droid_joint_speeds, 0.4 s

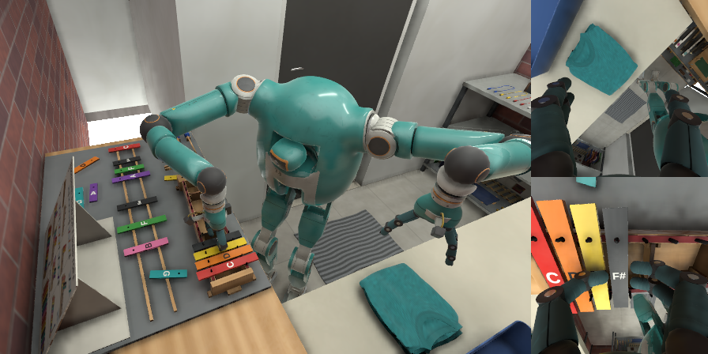R joints 87 48 -65 105 -96 91 21, 450 -89 892, -2 3 -100, -60 -80 -1, 27, tips 0 -23 130, 12 21 131, -12 21 131. L joints 14 107 23 115 -66 101 -55, 339 402 1080, 0 0 -100, 0 -100 0, 126, tips 0 75 145, 12 -74 147, -12 -74 147. Torso joints 452. Base. Camera 929 256 1646, -70 -31 -65, -46 89 8

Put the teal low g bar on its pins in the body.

[0.10, 0.06, 0.09, 0.04, 0.14, 0.11, 0.16, 0.78, 0.000, 0.000, 0.000, 0.000, 0.000, 0.000, 0.000, 0.000, 0.000, 0.00, 0.00, 0.00, 0.00, 0.00, 0.00, 0.00, 0.00, 0.000, 0.000, 0.000, 0.000, 0.000, 0.000, 0.000, 0.000, 0.000, 0.000, 0.000, 0.000, 0.000]
